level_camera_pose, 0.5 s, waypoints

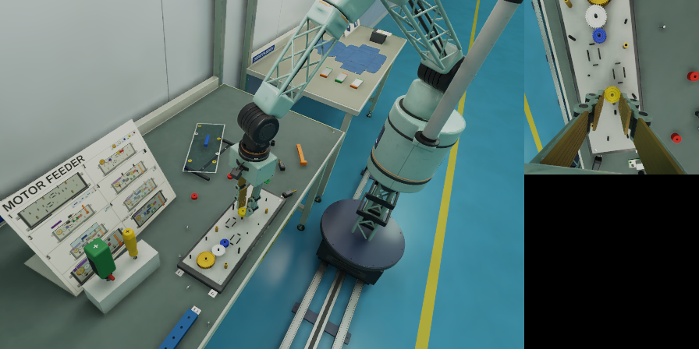R 53 822 718, 0 100 1, -70 -1 71, 31. Base. Camera 1705, 9 68 73, 99 -13 0
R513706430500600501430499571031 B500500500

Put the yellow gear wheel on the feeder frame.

R513707430500600500428500570026
